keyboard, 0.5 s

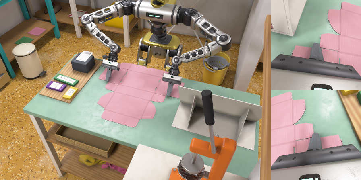R -207 1044 1200, -26 70 -66, -93 0 36, 0. L 175 1045 1052, -26 71 -66, -93 0 36, 0. Base. Camera 1062, -2 69 72, 100 2 0

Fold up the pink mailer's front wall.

R> d22 r35 s4 i10 l4 z15 L> a8 r50 w10 k1 e15 l11
